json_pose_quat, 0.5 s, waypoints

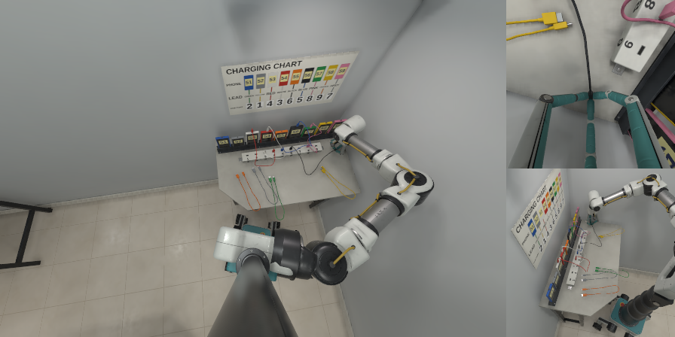R 656 -390 41, 11 -12 -99, 97 21 8, 6, tips 0 -10 199, 8 5 199, -7 4 198. Base. Camera 39 1 1079, 35 8 -93, 20 -98 -1
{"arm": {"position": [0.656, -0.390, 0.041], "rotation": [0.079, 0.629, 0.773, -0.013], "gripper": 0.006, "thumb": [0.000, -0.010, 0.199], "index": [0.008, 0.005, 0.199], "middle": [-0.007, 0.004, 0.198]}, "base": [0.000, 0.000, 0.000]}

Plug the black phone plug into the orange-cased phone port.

{"arm": {"position": [0.594, -0.362, 0.072], "rotation": [0.134, 0.506, 0.852, 0.001], "gripper": 0.000, "thumb": [0.000, -0.006, 0.198], "index": [0.006, 0.001, 0.198], "middle": [-0.006, 0.004, 0.197]}}
